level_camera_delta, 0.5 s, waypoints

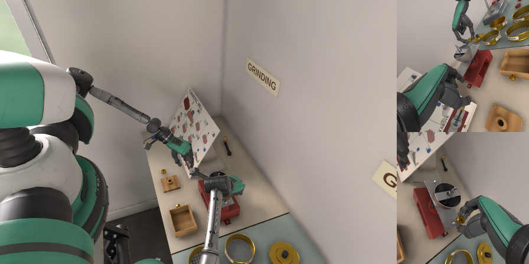R 96 754 531, 1 100 2, 58 -2 81, 17, tips 15 31 124, 24 63 125, 6 62 125, -10 43 56, -22 42 51. L -71 765 701, 17 98 -7, -92 18 35, 25, tips 15 -19 125, 15 -74 125, 6 -43 74, -10 -40 66, -21 -39 59. Base. Camera 906, -1 64 77, 100 2 0

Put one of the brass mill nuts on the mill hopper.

R499511499500500499485t502513496i499492498m500496499r500500500l500500500 L500500500500500500501t500500500i500499500m499500500r500500500l499500500
